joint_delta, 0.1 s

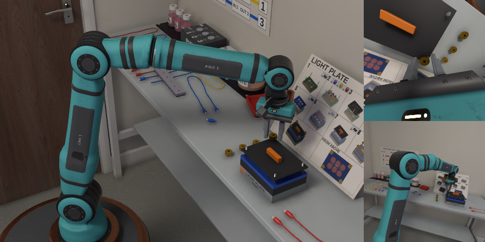R joints 28 7 92 0 81 -73, 648 -313 113, 0 0 -100, -70 71 0, 33. Base. Camera -118 -1504 1110, 30 77 -56, 93 -37 -2

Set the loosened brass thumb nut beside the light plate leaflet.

R500500500500501815500 B500500500
